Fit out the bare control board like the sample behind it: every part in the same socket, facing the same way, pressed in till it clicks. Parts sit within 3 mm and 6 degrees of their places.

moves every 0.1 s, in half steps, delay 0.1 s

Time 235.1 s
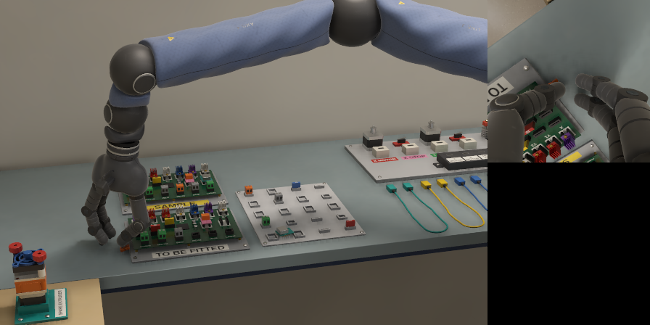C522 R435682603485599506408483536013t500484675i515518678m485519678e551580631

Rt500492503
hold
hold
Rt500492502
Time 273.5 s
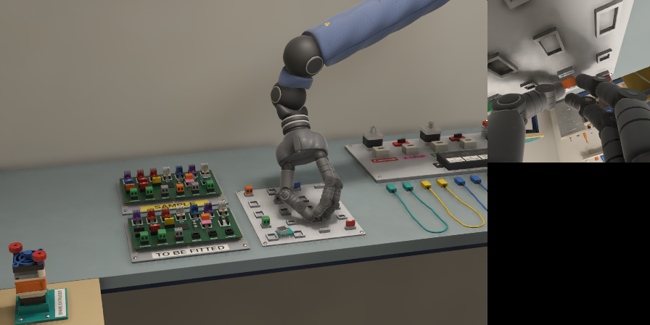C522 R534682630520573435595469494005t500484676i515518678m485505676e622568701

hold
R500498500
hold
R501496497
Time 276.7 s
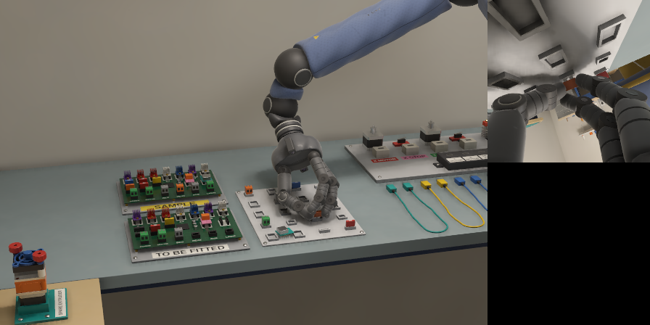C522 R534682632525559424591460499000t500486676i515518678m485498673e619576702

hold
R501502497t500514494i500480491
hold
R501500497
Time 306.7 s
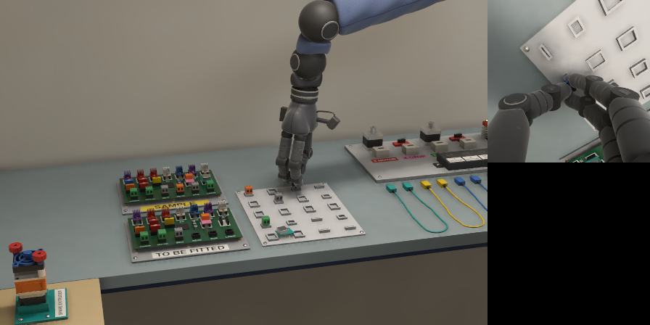C522 R525679671490599493458489410000t500493674i515509677m485503675e635565705

R482456486t500526484e486482489
R462456472497502499500e466484481
R438462455497504499500t500525485i500475487e438486470
R417476441496504497500e415496464
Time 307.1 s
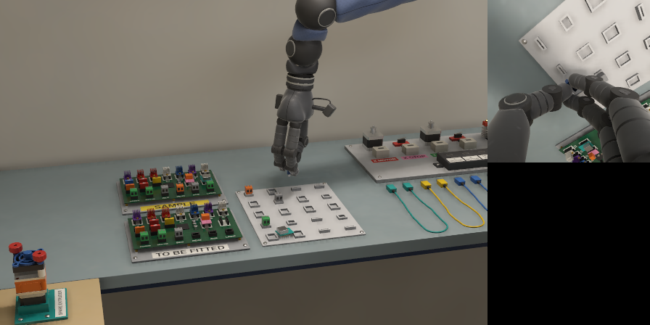C522 R519671668490599492457488410000t500494674i515509677m485502675e629561701

R405488433495504498500e403502457
R399496431495506498500e400506451
R401496431496506500500e401510448
R400496429496506500500e404514445
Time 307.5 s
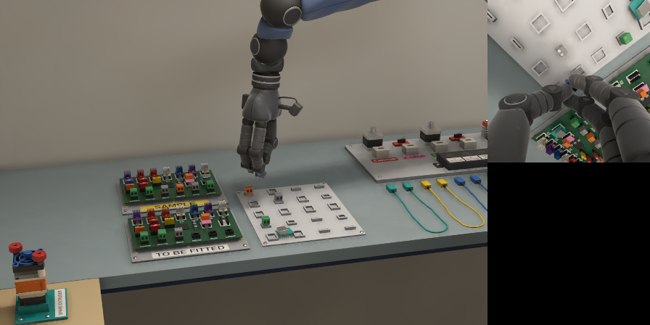C522 R499669654491599489454486413000t500494674i515509677m485502675e608560690

R401496431496504502500e406516441
R401500431496504502500e406520437
R398496430496506500500e408520432
R398498430496506500500e407524425
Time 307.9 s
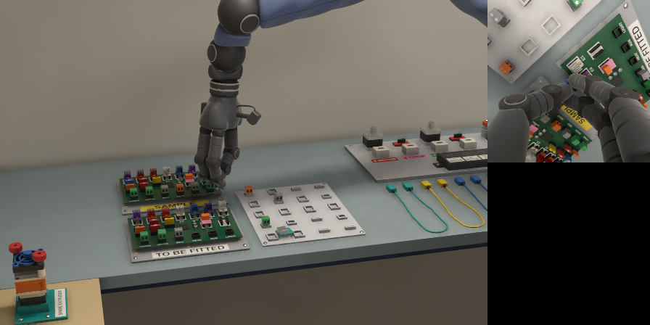C522 R478669640492599486451484415000t500494674i515509677m485502675e588563676

R401498431496506500500e411522419
R402498432496506502500
R408502436496504502500
R418510442496504502500
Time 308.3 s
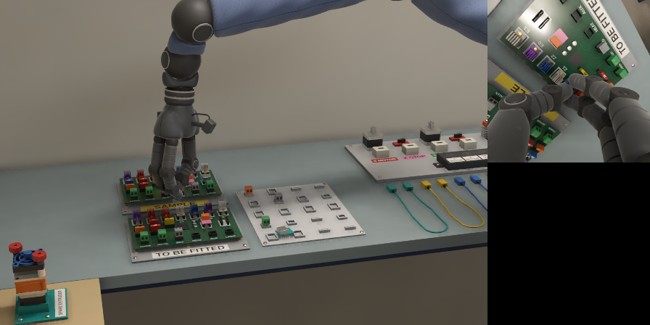C522 R457669626492598482447481417000t500494674i515509677m485502675e570567658

R439520457
R462528472499502503500
R482526486
R495518494
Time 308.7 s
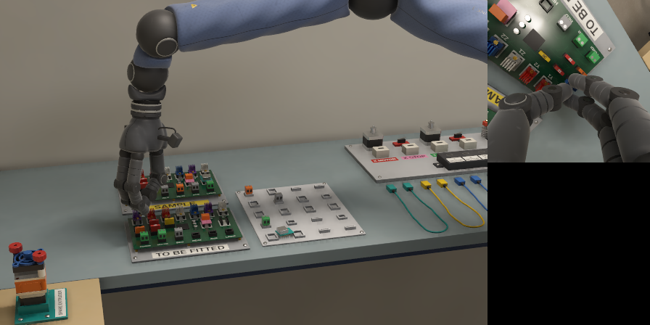C522 R445674618492598481446479419000t500494674i515509677m485502674e562573649

R501508497
hold
hold
hold
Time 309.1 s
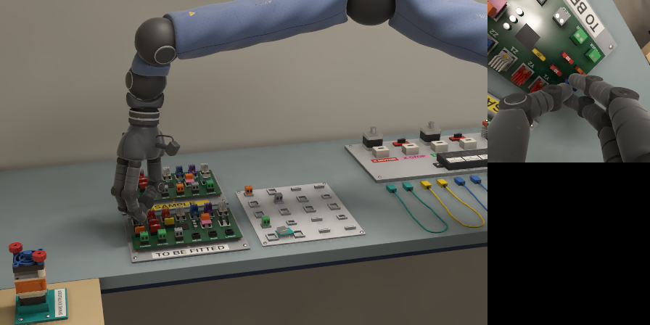C522 R445676617491598481446479419000t500494674i515509677m485502674e562574649

R501500497498498496500i500474486
R499502498496496496500
R498504496
R499504498
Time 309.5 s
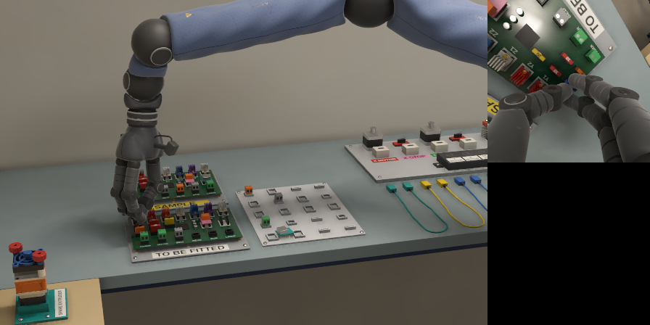C522 R444677618493597479447479418000t500494674i515509677m485502674e560575648

R500504496499500498500
R498506496
R499510498501500497500
R502512499501500497500
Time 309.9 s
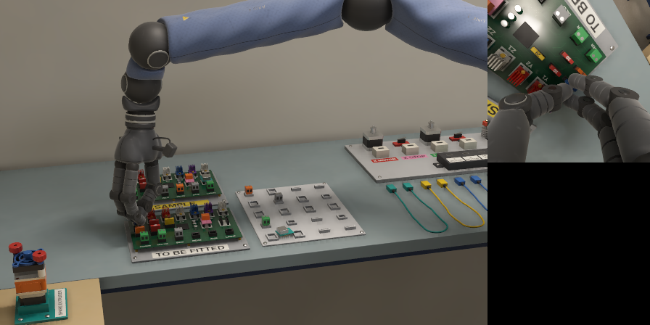C522 R444679618495597478446479418000t500494674i515509677m485502675e559576646

R503508496501500497500
Rt500524486
hold
hold
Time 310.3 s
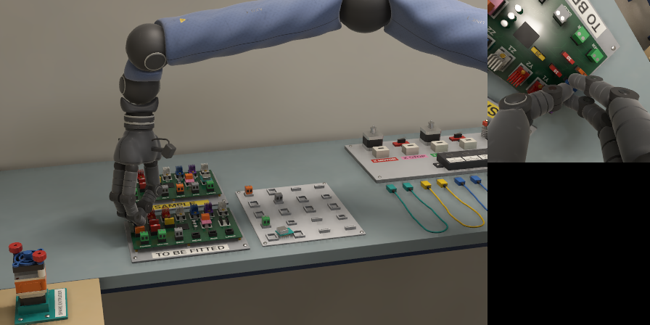C522 R444679617496598478446479418000t500494674i515509677m485502675e558577645

R501516497501500497500
R501524497502500495500
R501530497
R500532496503500496500t500526484i500476489
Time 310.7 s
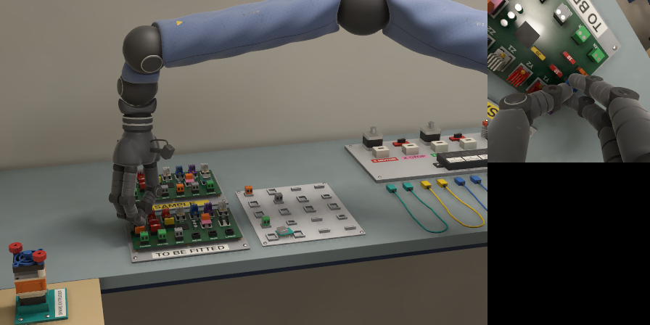C522 R444680618498598479446481418000t500494673i515508676m485502675e556578642

R501530497
R500522496
hold
hold
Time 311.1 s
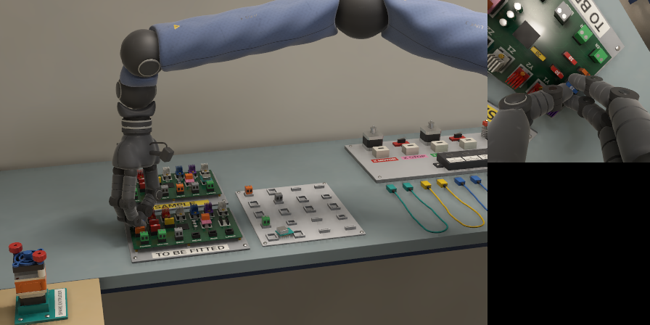C522 R444681618499598478445481418000t500495673i515508676m485502675e555579641

R497522495
R495524494
hold
R492526493
hold
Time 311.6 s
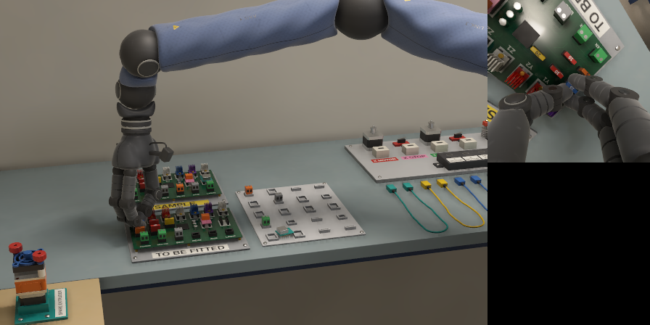C522 R444681618499598478445481418000t500495673i515508676m485502674e555579639

R492526493
hold
hold
R497516495t500521488i500480491m500487493e499500498
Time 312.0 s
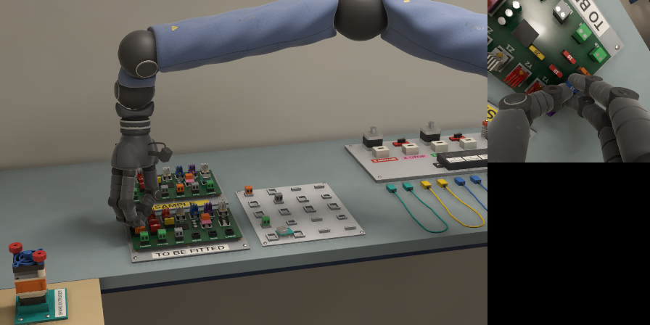C522 R444681618499598479445482418000t500495673i515508676m485502674e554580639

R501508497t500516492i500484493m500491496e501496502
R501504497t500511495i500488496m500495498
R500502496t500506498i500493498m500498500
R500502496t500503500i500496499m500501501
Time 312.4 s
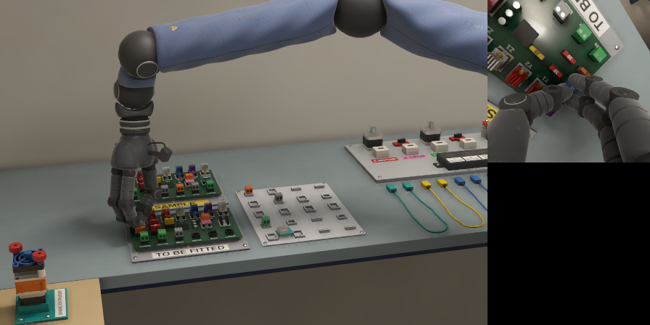C522 R444681617499598479446482418000t500494674i515508677m485503675e555577639

R500500496t500501500i500497499m500502501
Ri500498499m500502501
Rt500500501m500502501
Ri500499500m500502501
Rt500499501m500503501
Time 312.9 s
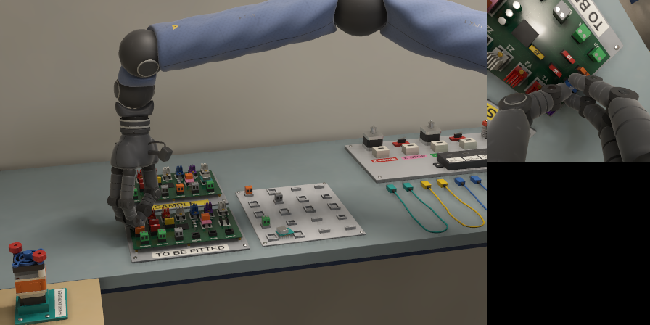C522 R444681617499598479446482418000t500493675i515509678m485505676e555577640

Rt500499500i500499500m500502501
R500500496m500501500
R500496496i500501500m500499500
R501494497t500498500i500503500m500501500
R502492499t500497500i500504500m500503500
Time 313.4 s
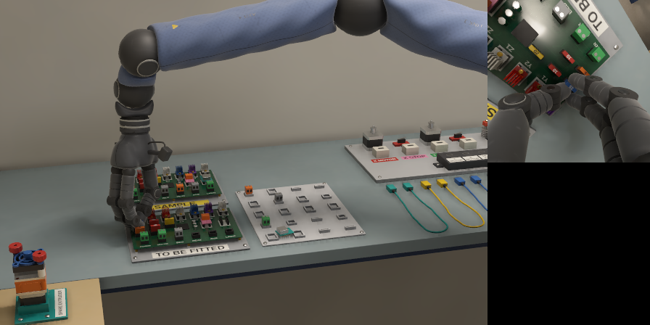C522 R443681617499598479446482418000t500491675i515509678m485506677e555577640

R502482499
R502470499500498500500t500498500i500504500m500503500
R505460502502490499500t500494501i500507500m500508501
R512456507502480499500t500493501i500505500m500508501
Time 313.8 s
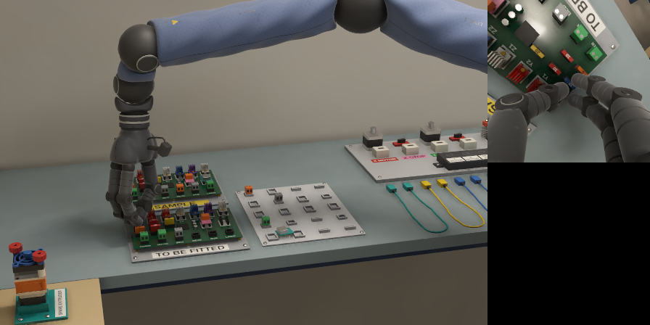C522 R444676618499598479447482417001t500488675i515514678m485509677e556574638

R523460515503460501500
R534470523503442501500
R544482530504426500500t500498500m500502500
R548492534504418500500
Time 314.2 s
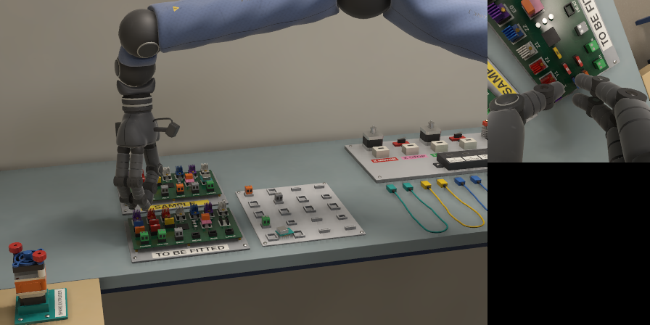C522 R449669622505598482476483404013t500482676i515518678m485517678e557564636

R550498538505414502500e509450478
R552498537505414502500e515450486
R553496536504412504500e515466504
R552498537504412504500e520488528
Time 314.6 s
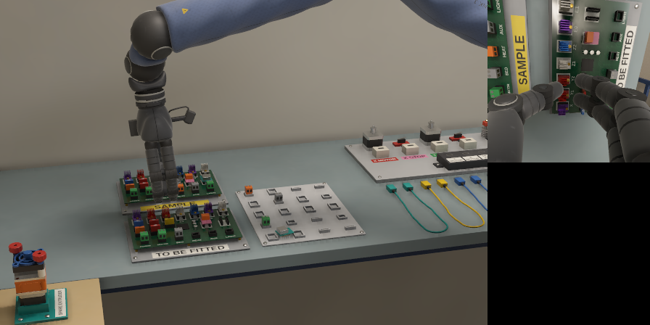C522 R459669630512599491538487408015t500481676i515518678m485518678e562553635

R552500537502414504500e523498542
R551498535502412504500e530488543
R550496533500412504500e536484547
R553496534500412504500e541484551
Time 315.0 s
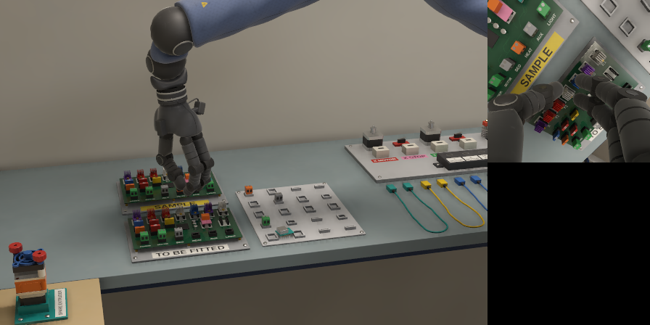C522 R470669639511599500586491449015t500481676i515518678m485518678e570549646

R553498536500414504500e544490558
R552496537497412504500e549496563
R552498537497412504500e553498563
R552498537497414504500e555506566
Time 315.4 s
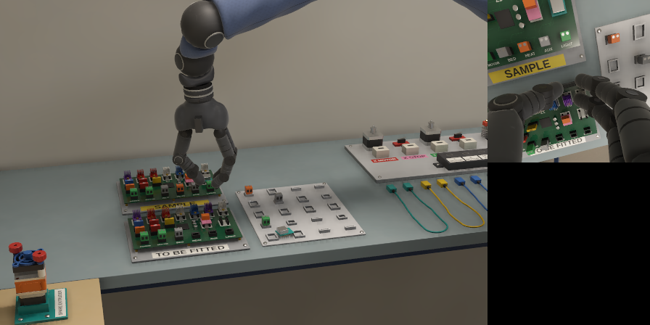C522 R481669647506600504599494511015t500481676i515518678m485518678e582546660

R552498537496414502500e558510567
R552496537495412503500e557512566
R549496536494412501500e554500551
R549498536496416500500e551492540
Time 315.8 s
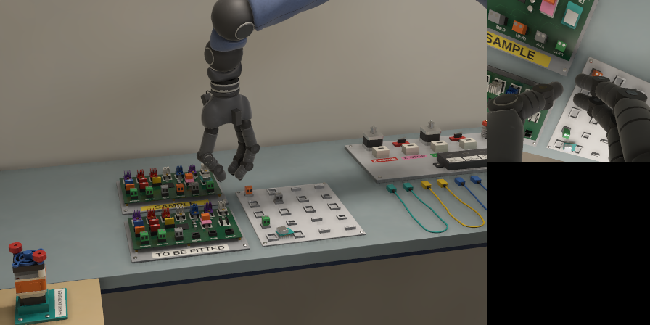C522 R491669655500600504573497568015t500481676i515518678m485518678e595546673

R543502532496426500500e544514545
R538510528496436500500e538544555
R528520520497454499500e523546542
R517524512499470498500
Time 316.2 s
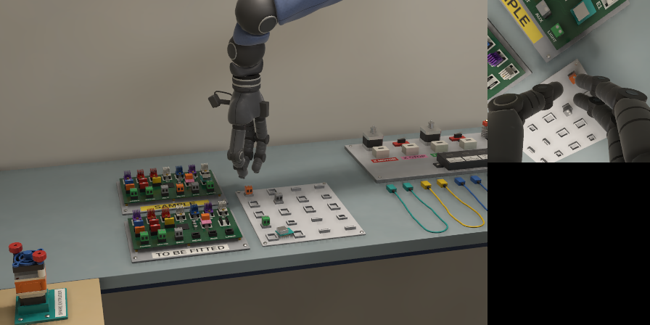C522 R500671662499600500531500595015t500481676i515518678m485518678e604550682

R507518501499486498500
R504510498500496500500
hold
hold
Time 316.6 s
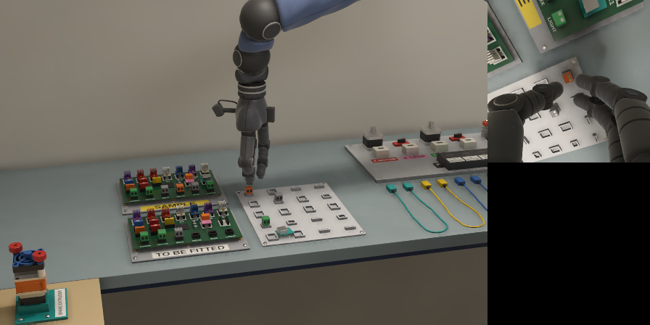C522 R501675663499600500521500598015t500481676i515518678m485518678e604552683

hold
hold
R499506494503500501500
R498514492506500499500
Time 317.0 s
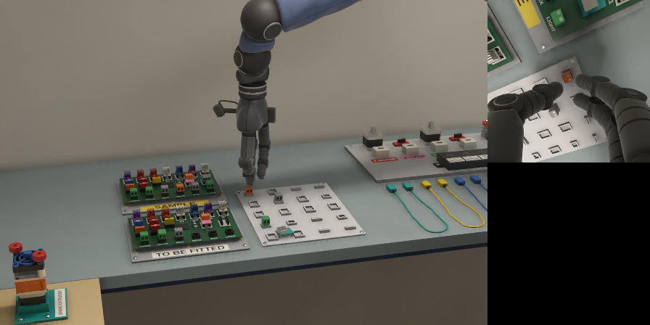C522 R501676663499600500522500598015t500481676i515518678m485518678e604552683

R499518494
R498518496
R501516497503500501500
R501514497
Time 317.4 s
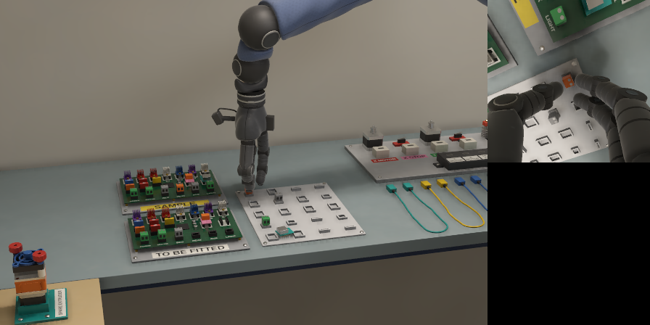C522 R501680663500600503522497598015t500481676i515518678m485518678e602554683

R500508496
R500506496
hold
hold
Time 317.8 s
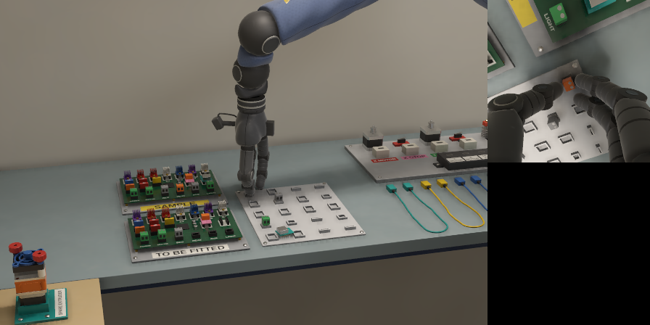C522 R501682663499600504522497598015t500481676i515518678m485518678e601555683

Rt500503500i500496500m500497500
Rt500504500i500495500m500496500
Ri500495500
Rt500504500i500495500m500496500
Rt500499500i500500499m500496500
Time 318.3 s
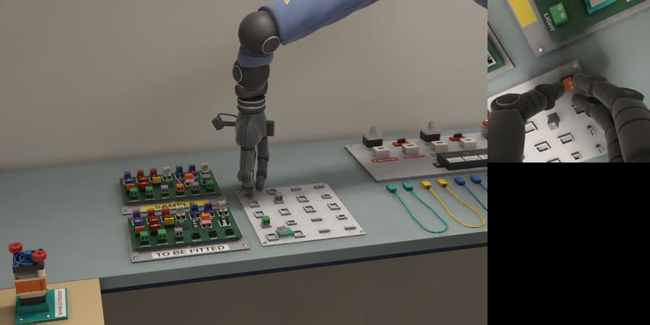C522 R501682663499600504522497598008t500484676i515514678m485514678e601555683

Ri500500499m500496500
Rm500496500
Rm500496500
Rt500502500i500499500m500500499
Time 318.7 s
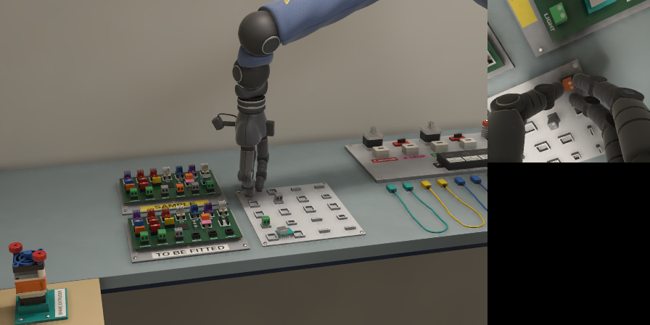C522 R501682663499600504522497598007t500482676i515515678m485510678e601555683

Rt500505498i500497499m500499499
Rt500508497i500494498m500497498
hold
Ri500493498
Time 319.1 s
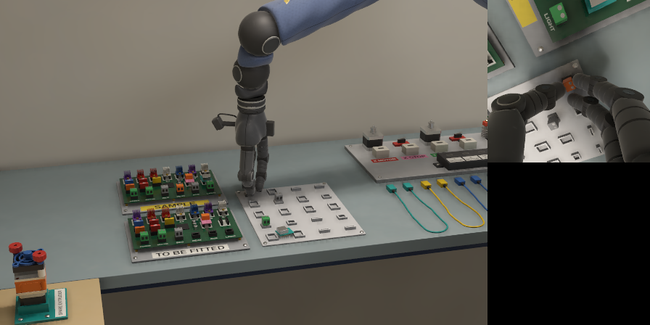C522 R501682663499600504522497598003t500486675i515514678m485507676e601555683

hold
Rt500504499m500499500
hold
hold
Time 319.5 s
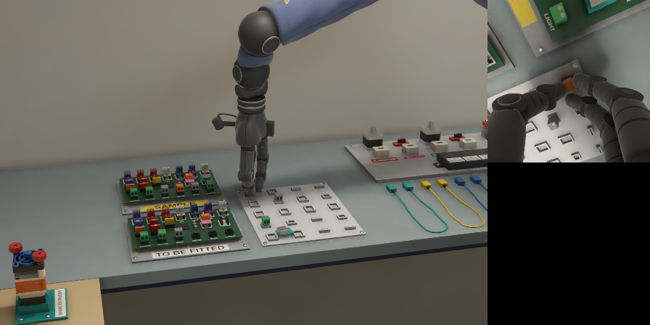C522 R501682663499600504522497598002t500486676i515514678m485506676e601555683

R501486497t500513494i500487494m500493497
R501474497t500523488i500478490m500485493
R500464496t500528484i500473486m500482490
R498462492i500472486
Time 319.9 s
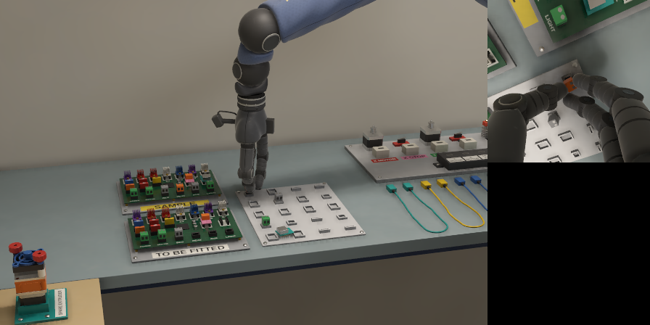C522 R501679663499600504522497598000t500488674i515515678m485499673e602553682

R490460476i500471485m500487492
R481460456503502501500t500526486m500487493
R471470432505504502500
R462480414505504502500
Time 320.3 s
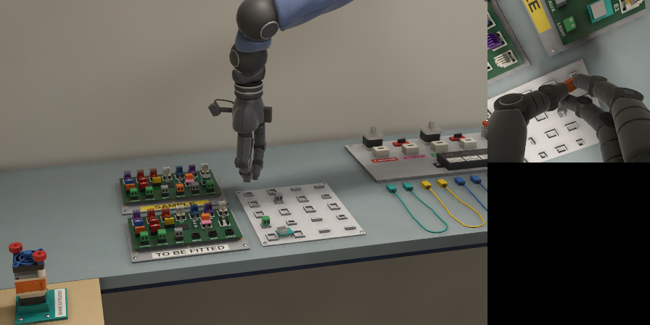C522 R498671657499600505523496597000t500489674i515515678m485498673e599549677

R457490403505506502500e439494445
R454496398506506504500
R453496396506506504500
R454498398506506504500
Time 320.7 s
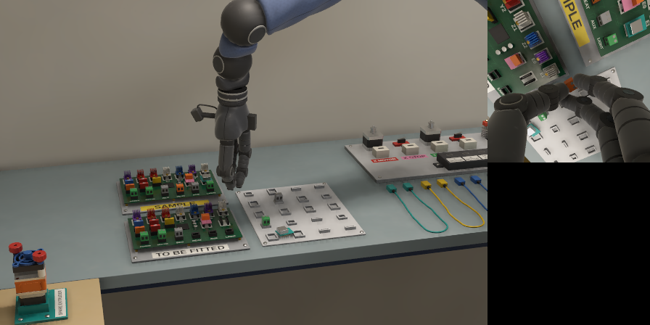C522 R488670637497600509527492596000t500489674i515515678m485498673e586547665

R455498400506504504500
R458500400506504504500
R463508411506504504500t500525486i500470485
R468516426504504503500
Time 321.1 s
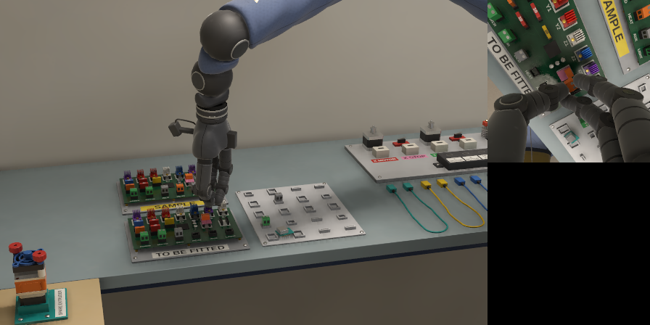C522 R479670616496599514530488595000t500489674i515515678m485498673e573549651

R478524451503504501500
R488526470
R496520487501500502500
R500512496
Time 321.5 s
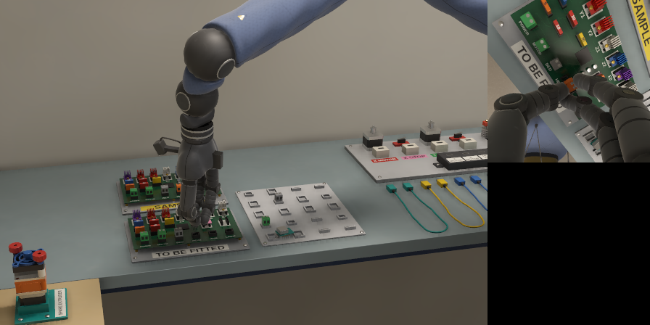C522 R475675607496599516532487594000t500489674i515514678m485498673e568552645

hold
hold
Rt500525487i500469484
hold
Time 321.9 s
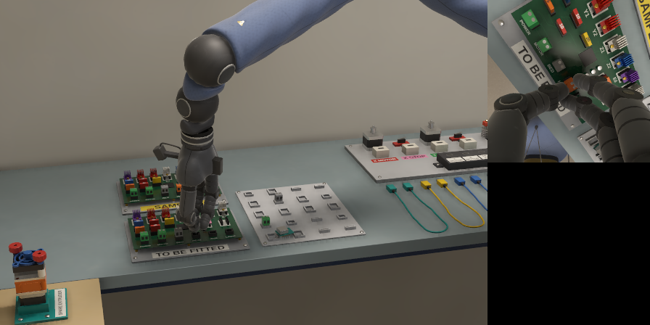C522 R475676607495599516532487594000t500489674i515514678m485498673e568553645

R501498497
R503500496499502498500
R503502496498502496500
R504502498499502498500
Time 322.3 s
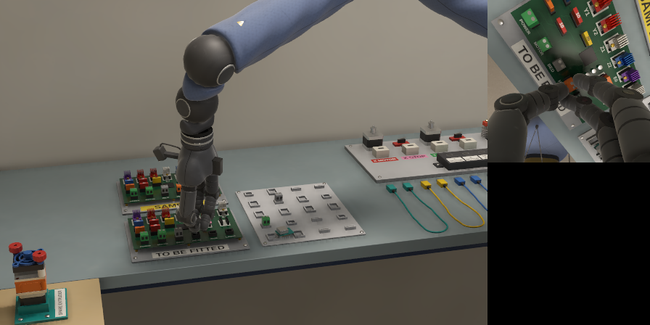C522 R475677607496599515533487594000t500489675i515514678m485498673e567553645

R504504498
R504504498e497504499
R504506498e496504497
R503508496500500500500
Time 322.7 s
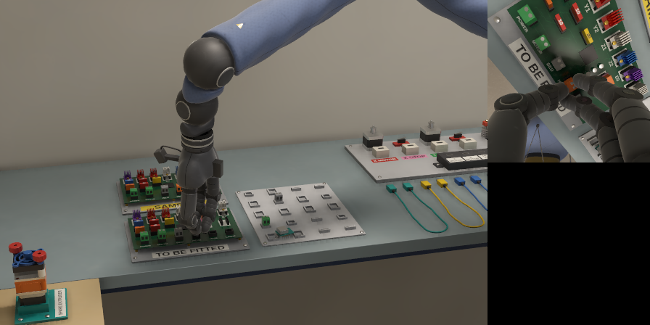C522 R476678607496599515533487593000t500489675i515514678m485498673e567553645

R501514497
hold
hold
hold
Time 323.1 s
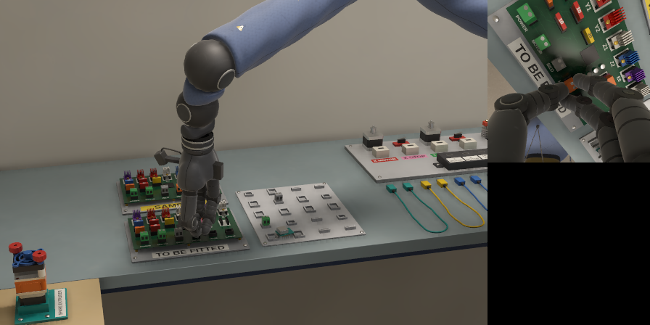C522 R475679607496599515533487593000t500489674i515514678m485498673e567554645

R501512497i500468483
R501516497
R503518496
R503518496
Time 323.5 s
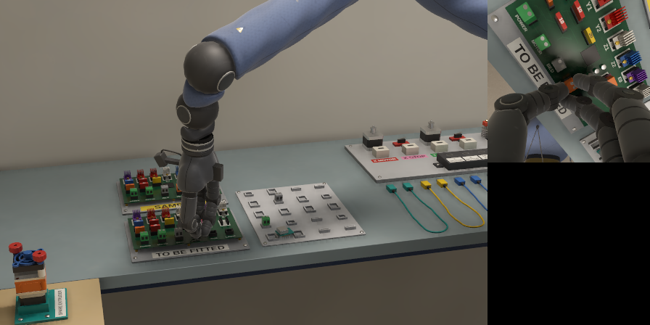C522 R475680607496599515533487593000t500489674i515515678m485498673e567555645

Rt500527484i500472487
hold
hold
R504504498t500514494i500485495m500493497
R504496498t500499500i500499500m500499500
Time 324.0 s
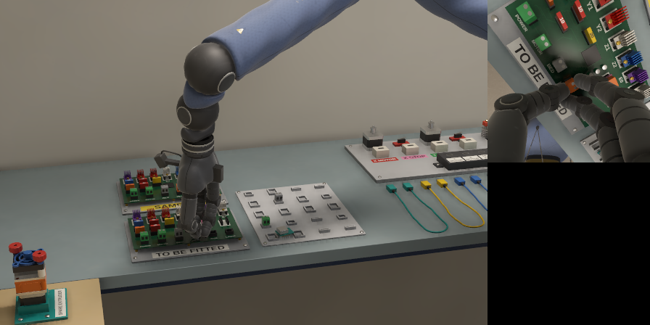C522 R475680607496599515533487593000t500490674i515516678m485498673e567555645

R504496498t500498500i500501500m500501500
R503494496t500498500i500502500m500503500
R503482496t500498500i500503500m500504500
R504470498t500499500
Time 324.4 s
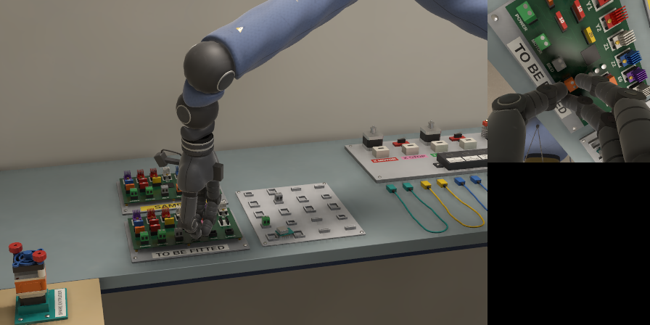C522 R476679607496599515533487593001t500487674i515519679m485501673e567554645

R510458506i500501499
R520458519497498499500t500498501i500499500m500510503
R538464541t500497501m500512503
R555474562495496498500t500496501m500512503
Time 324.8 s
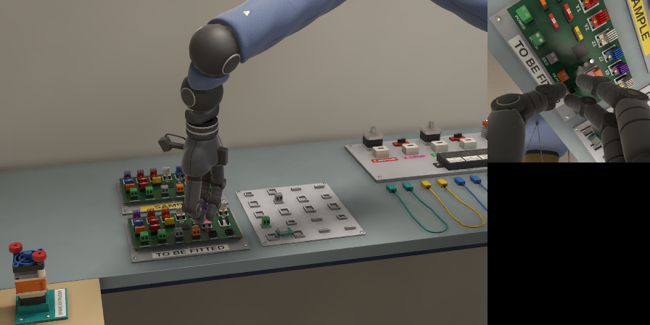C522 R480671612496599514532488594007t500485675i515519678m485509675e573549651

R568484576493494499500t500497501i500499500m500508502
R576494583492494497500e577494584
R580498585494494496500t500498501m500503501
R580496585494494496500
